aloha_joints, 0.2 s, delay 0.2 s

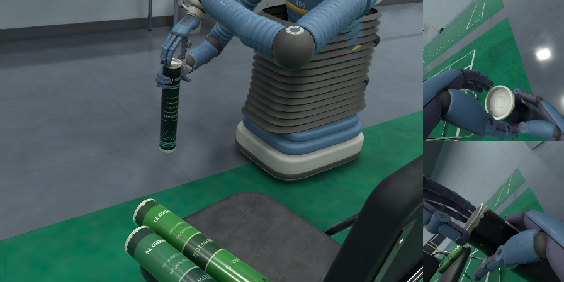R joints 35 34 -37 117 19 -9 108, 687 -7 501, 17 98 7, 98 -17 -4, 57, tips 9 8 145, 21 84 141, 7 78 142, -11 81 137. L joints 102 25 -84 121 42 -107 112, 676 -40 572, 4 -9 -99, -92 -39 0, 96, tips 17 -6 147, 23 -117 140, 6 -118 142, -11 -123 136. Torso joints 51. Camera 1385 1251 1080, -49 -71 -50, -84 53 7
[1.777, 0.437, -1.475, 2.112, 0.741, -1.866, 1.961, 0.83, 0.017, -0.006, 0.147, 0.023, -0.117, 0.140, 0.006, -0.118, 0.142, -0.011, -0.123, 0.136, 0.609, 0.594, -0.647, 2.036, 0.330, -0.162, 1.885, 0.49, 0.009, 0.008, 0.145, 0.021, 0.084, 0.141, 0.007, 0.078, 0.142, -0.011, 0.081, 0.137, 0.051]

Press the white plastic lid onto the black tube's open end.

[1.797, 0.430, -1.501, 2.106, 0.757, -1.868, 2.000, 0.81, 0.017, -0.008, 0.147, 0.023, -0.117, 0.140, 0.006, -0.117, 0.142, -0.011, -0.123, 0.136, 0.608, 0.594, -0.648, 2.034, 0.329, -0.161, 1.884, 0.37, 0.011, 0.030, 0.146, 0.020, 0.063, 0.138, 0.007, 0.076, 0.142, -0.011, 0.078, 0.137, 0.052]
